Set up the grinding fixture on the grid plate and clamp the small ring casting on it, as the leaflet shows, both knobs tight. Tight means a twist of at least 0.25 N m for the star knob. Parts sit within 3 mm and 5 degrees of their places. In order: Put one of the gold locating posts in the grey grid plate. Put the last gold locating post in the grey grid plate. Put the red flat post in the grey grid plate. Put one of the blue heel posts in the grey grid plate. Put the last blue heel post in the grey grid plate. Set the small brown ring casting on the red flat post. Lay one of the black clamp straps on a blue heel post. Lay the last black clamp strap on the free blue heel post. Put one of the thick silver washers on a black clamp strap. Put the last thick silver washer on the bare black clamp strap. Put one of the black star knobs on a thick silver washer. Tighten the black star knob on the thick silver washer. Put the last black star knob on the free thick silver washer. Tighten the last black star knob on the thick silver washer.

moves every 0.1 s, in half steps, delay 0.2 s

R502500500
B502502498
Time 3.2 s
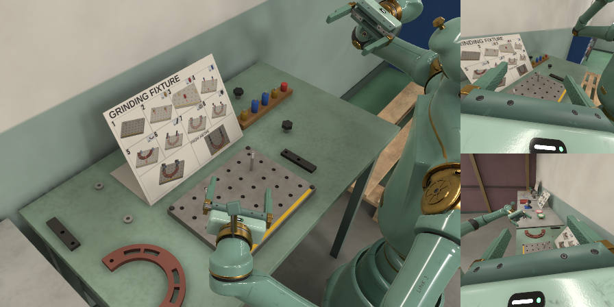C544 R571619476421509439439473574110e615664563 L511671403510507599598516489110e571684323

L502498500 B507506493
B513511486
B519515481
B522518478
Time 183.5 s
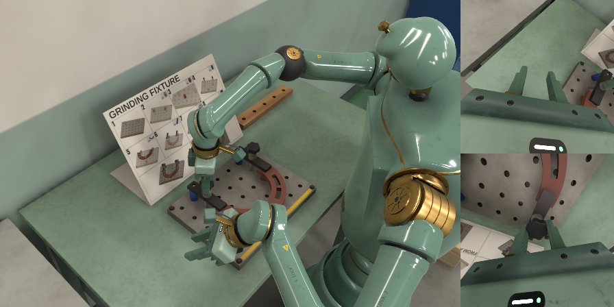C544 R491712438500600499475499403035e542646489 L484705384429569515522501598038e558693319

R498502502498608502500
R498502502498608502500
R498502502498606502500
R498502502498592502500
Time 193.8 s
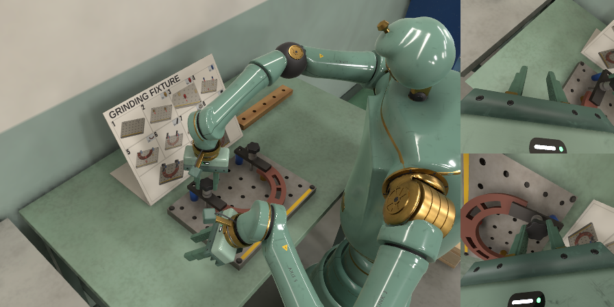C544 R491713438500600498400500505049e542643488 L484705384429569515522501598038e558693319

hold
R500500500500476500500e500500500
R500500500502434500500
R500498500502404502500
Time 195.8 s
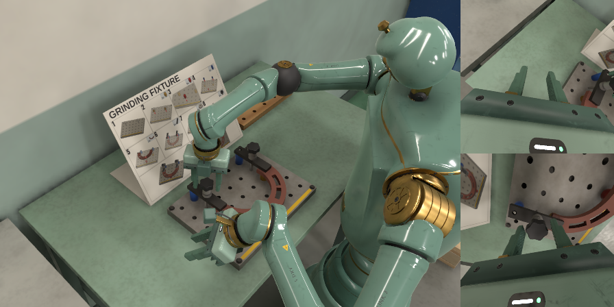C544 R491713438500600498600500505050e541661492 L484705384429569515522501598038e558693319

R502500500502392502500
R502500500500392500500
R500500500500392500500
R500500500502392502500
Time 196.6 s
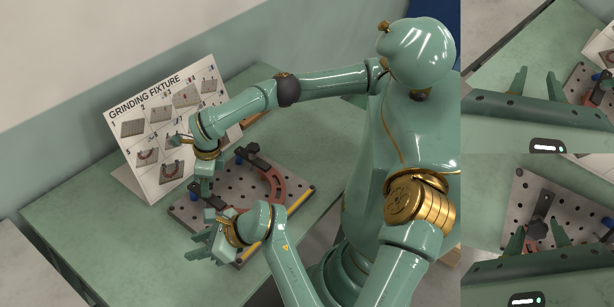C544 R491713438500600498491502600050e541668489 L484705384429569515522501598038e558693319

R502500500500460500500
R500500500500490500500
hold
R500498500500500500460
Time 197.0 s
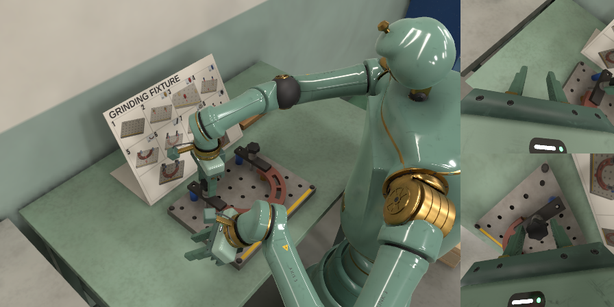C544 R491713438500600498454501589050e542669489 L484705384429569515522501598038e558693319

R502498500500502500460
R502498500500502500462
hold
hold
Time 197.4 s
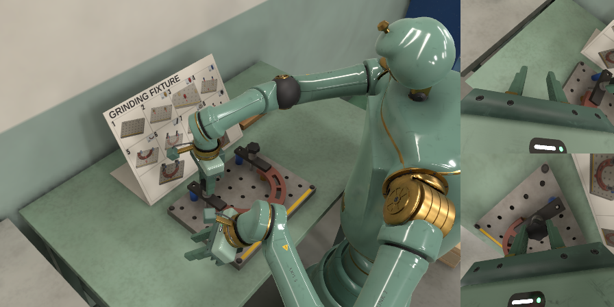C544 R490713439500600498455501589035e542669489 L484705384429569515522501598038e558693319

hold
R502498500500544500500
R502500500500588500500
R502500500500606500500
R502500500498608500500
R502500500498610500500
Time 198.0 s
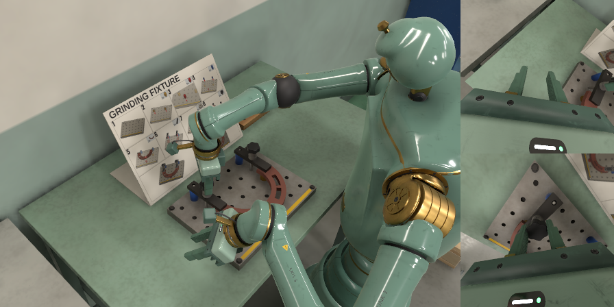C544 R490713439499600499495501600035e541667490 L484705384429569515522501598038e558693319

R500500500498608500500
R500500500498608500500
R500500500498608500500
R500500500498608500500e500478508
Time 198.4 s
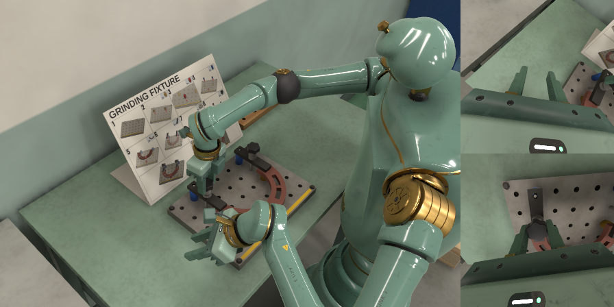C544 R490713439500600499568501573035e541664490 L484705384429569515522501598038e558693319

R500500502498608500500
R500500502498608500500
R500500502498608500500
R502500502498608500500
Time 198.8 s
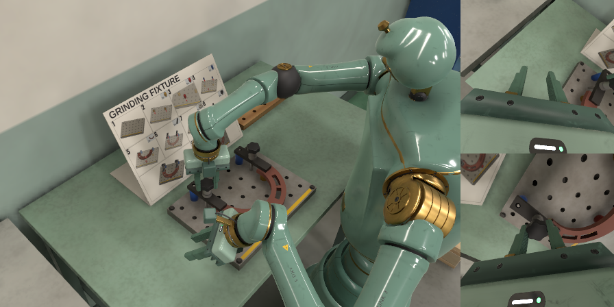C544 R491713438500600499600500501035e541660491 L484705384429569515522501598038e558693319

R502500502498608502500
R502500502498608502500
R502500502498608502500
R502500502498608502500e501474504
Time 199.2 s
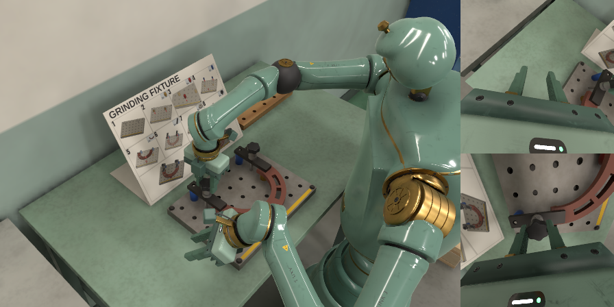C544 R491714438500600499570499429035e541656491 L484705384429569515522501598038e558693319

R502500502498608502500
R502500502498608502500
R502500502498608502500
R502500502498608502500
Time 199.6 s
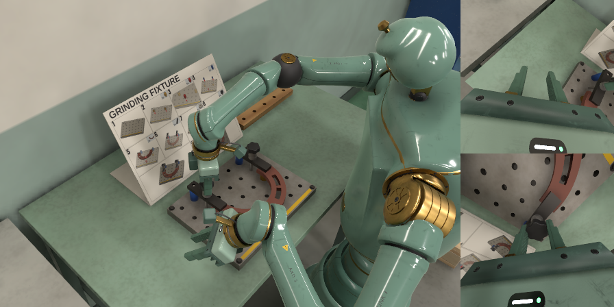C544 R491714438500600499497499400035e541652490 L484705384429569515522501598038e558693319

R502500502498608502500
R502500502498608502500e504472497
R502500500498606502500
R502500500498606502500
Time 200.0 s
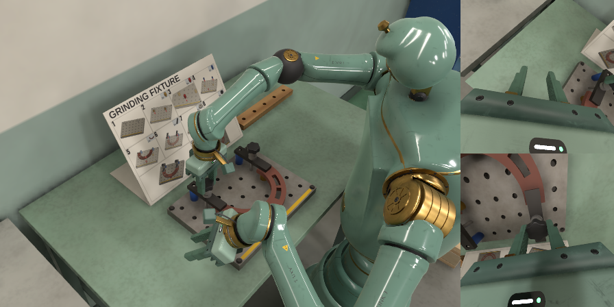C544 R491714438500600499425500433035e541647489 L484705384429569515522501598038e558693319

R502500500498600502500
R502500500498564502500
hold
R502498500498504502500
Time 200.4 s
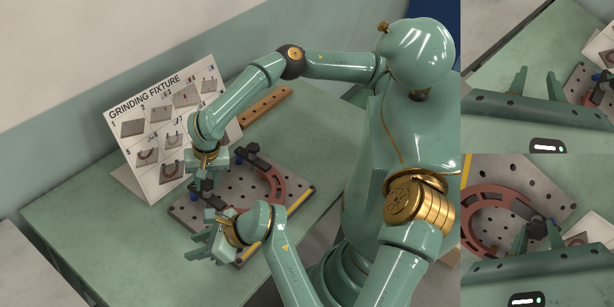C544 R491714438501600499400501501035e542644487 L484705384429569515522501598038e558693319

hold
hold
R502498500498498502515
hold
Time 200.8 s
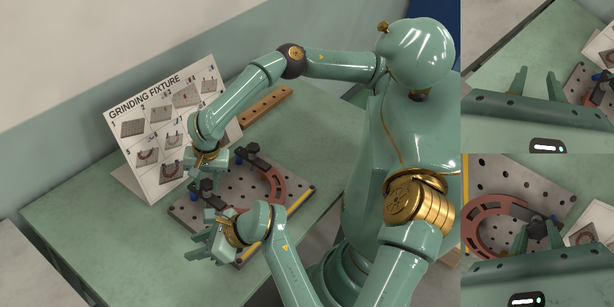C544 R491714438501600499400501506035e542644487 L484705384429569515522501598038e558693319

hold
hold
R502500500500492502500
R502500500500454502500
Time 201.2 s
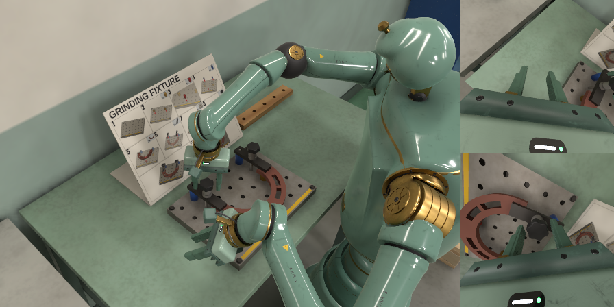C544 R491714438500600498400500506050e542643488 L484705384429569515522501598038e558693319

R502498500500414500500e495516507
R500500502500396500500
R500500500500394500500
R500500500502392500500
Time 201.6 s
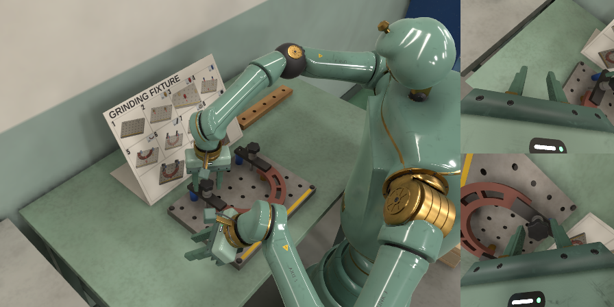C544 R491714438499600498407499464050e542646490 L484705384429569515522501598038e558693319

R500500500502392502500e499518504
R502500500502392502500
R502498502502392500500
R500500502500392500500
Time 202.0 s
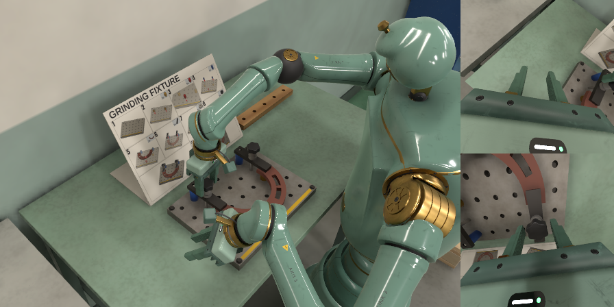C544 R491714438499600498461498408050e541651491 L484705384429569515522501598038e558693319

R500500500500392500500
R502500500502392502500
R502500500502392502500
R502500500500392500500
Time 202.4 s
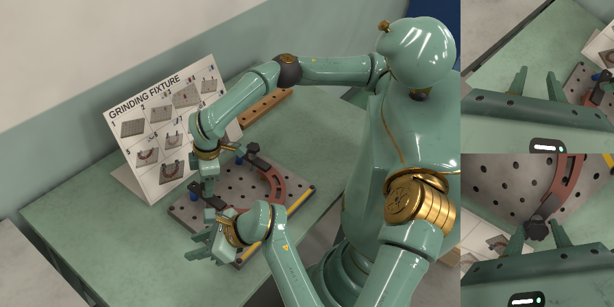C544 R491714438500600498540498408050e541656492 L484705384429569515522501598038e558693319

R502500500500394500500e500514502
R500498500502392502500
R500498500502392502500
R502500500500392500500
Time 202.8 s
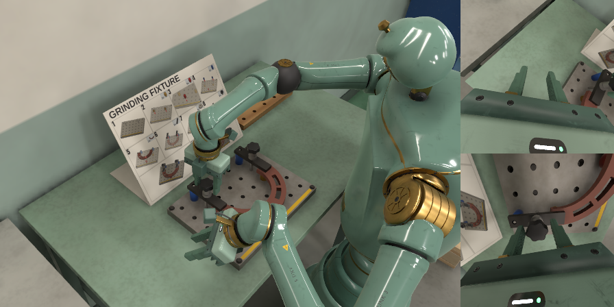C544 R491714439500600498594500465050e541659492 L484705384429569515522501598038e558693319

R502500500500392500500
R502498500502392502500
R502500500502392502500
R500500500500392502500
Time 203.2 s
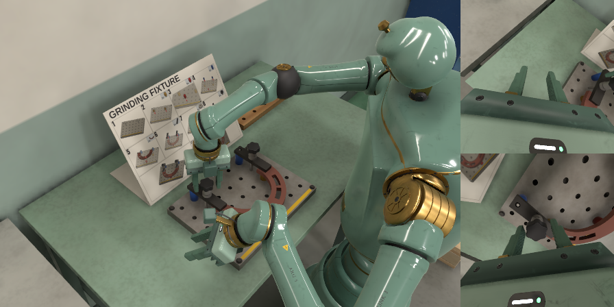C544 R491714439500600498590501543050e541664491 L484705384429569515522501598038e558693319

R500500500500392500500
R500498500500392500500
R502500500500392502500
R502500500500392502500
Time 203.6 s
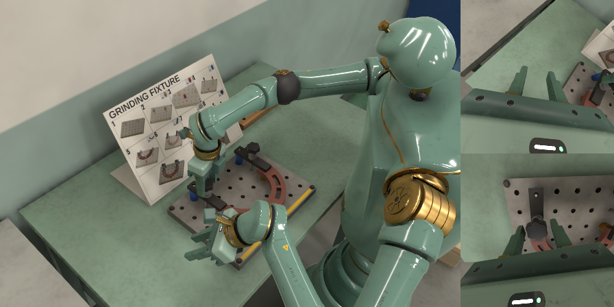C544 R491714438500600498531502595050e541668490 L484705384429569515522501598038e558693319

R502500500502400502500
R500498500502438500500
R500498500500478500500
hold
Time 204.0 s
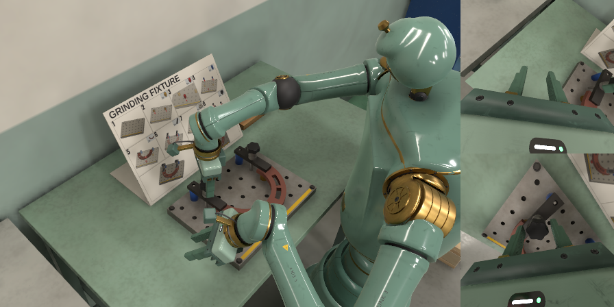C544 R491714438499600499458501591050e542670489 L484705384429569515522501598038e558693319

R502500502500500500460
R502500500500500500460
R502500500500500500465
hold
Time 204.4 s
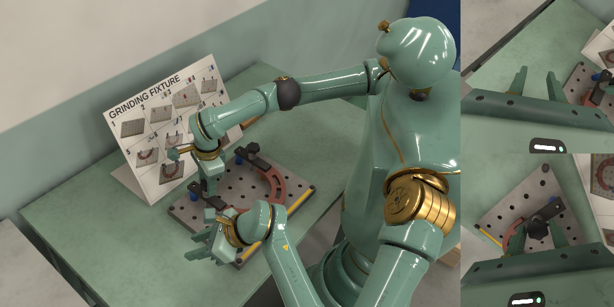C544 R491713439499600499454501589035e542670489 L484705384429569515522501598038e558693319

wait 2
R502500498500546500500e499488504
R502500498498590500500
R502500498498608500500
R502500498498608500500
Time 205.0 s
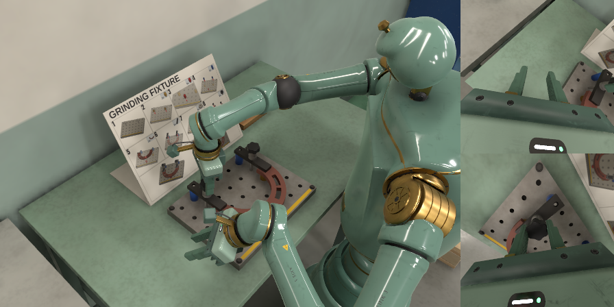C544 R491714439499600499485501599035e542668489 L484705385429569515522501598038e558693319

R502500498498608500500
R500500498498608500500
R500500498498608500500
R500500498498608500500
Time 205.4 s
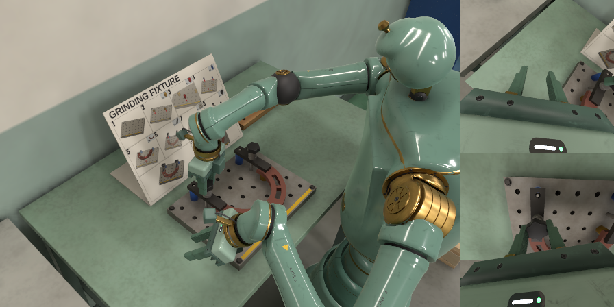C544 R491714438500600499561501579035e541665490 L484705384429569515522501598038e558693319

R500500498498608500500
R500500500496608501500e495480507
R500500500496608501500
R500500500498608502500
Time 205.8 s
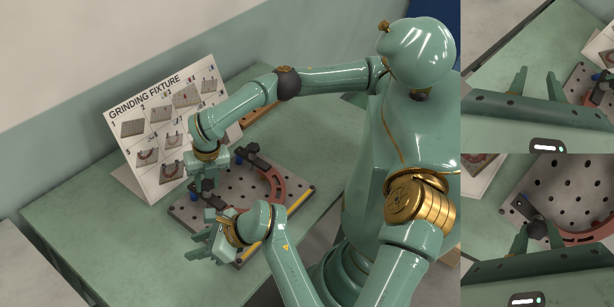C544 R491714438500600499599500511035e541661490 L484705384429569515522501598038e558693319

R500500500498608502500
R500500500498608502500
R500500500498608502500
R500500500498608502500
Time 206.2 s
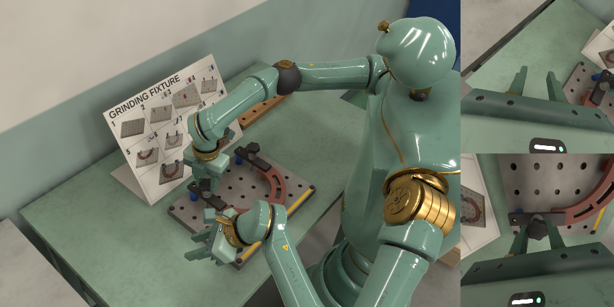C544 R490714438500600499577499436035e541658490 L484705384429569515522501598038e558693319

R500500500498608502500e501476504
R500500500498608502500
R500500500498608502500
R500500500498608502500
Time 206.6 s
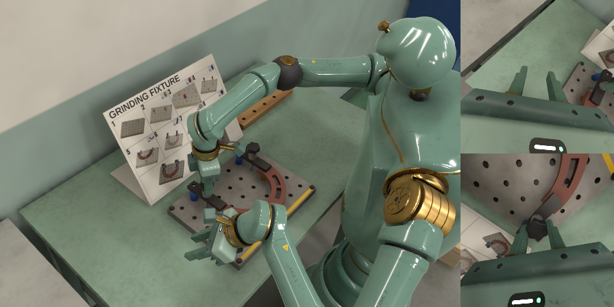C544 R490714438500600499507499400035e541653490 L484705384429569515522501598038e558693319

R502500500498608502500
R502500500498608502500e502474500
R502500500498608502500
R502500500498608502500
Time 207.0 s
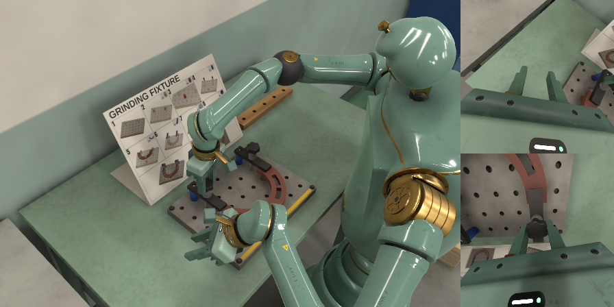C544 R491714439500600499433499426035e541649489 L484705384429569515522501598038e558693319

R502500500498608502500
R502500498498600502500
R502500498498564502500
hold
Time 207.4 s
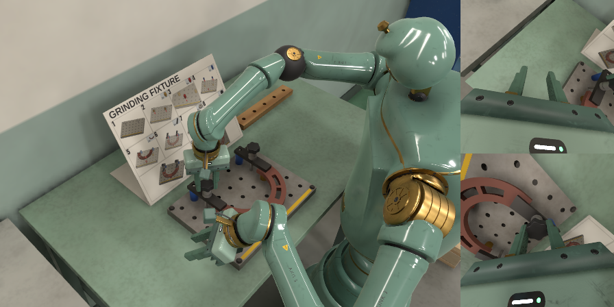C544 R491714439500600499400500495035e542645488 L484705384429569515522501598038e558693319

hold
R502500498498500502500
hold
R502500498498498502515
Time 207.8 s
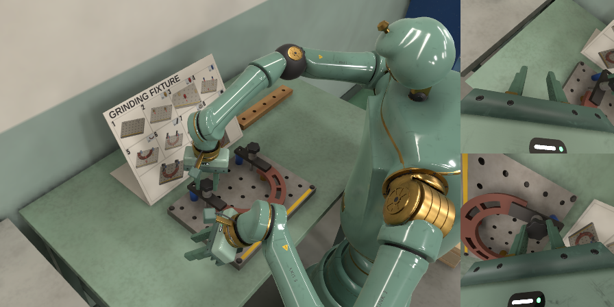C544 R491714439500600499400500506035e542644488 L484705384429569515522501598038e558693319

hold
R500498500
hold
R500498500500492502500
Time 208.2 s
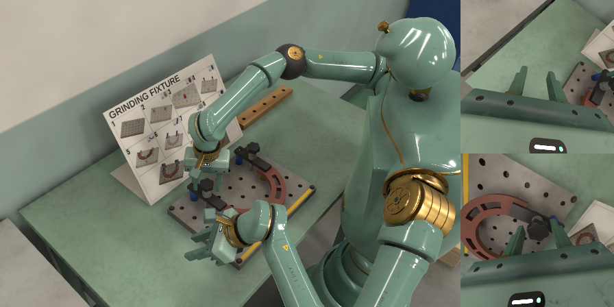C544 R491714438500600498400500505050e542644488 L484705384429569515522501598038e558693319

R500500500500454502500e501500504
R500500500500412500500
R500498500502392500500
R500500502502388500500
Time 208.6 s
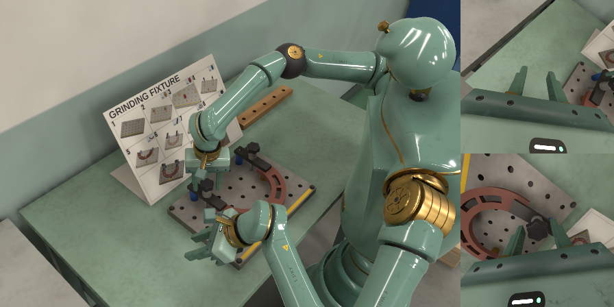C544 R491714438499600498404499472050e542645489 L484705384429569515522501598038e558693319

R502500500500388500500
R502500500500388500500
R502500500502388502500
R500500500502388502500
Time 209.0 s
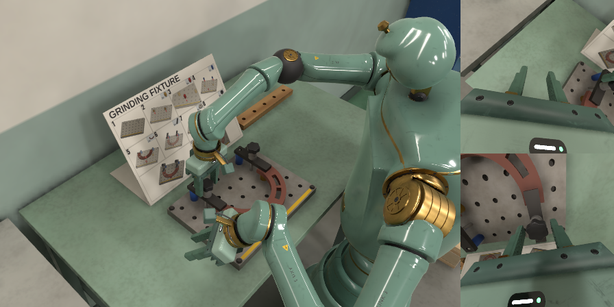C544 R491714438500600498456498410050e541651491 L484705384429569515522501598038e558693319

R500498500500388500500e501516504
R502500502500388500500
R502500502502388502500
R502500500502388502500
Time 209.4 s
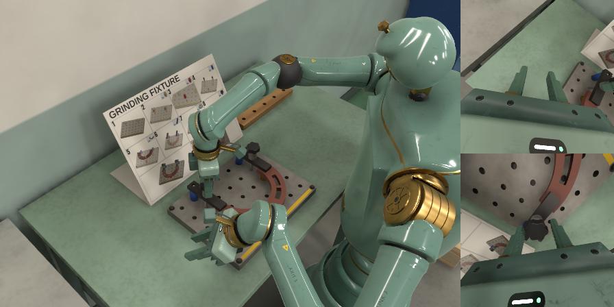C544 R491714439500600498537498407050e541655492 L484705384429569515522501598038e558693319

R500498498502388500500
R500500500502388500500
R502500500500388500500
R502498500500388502500
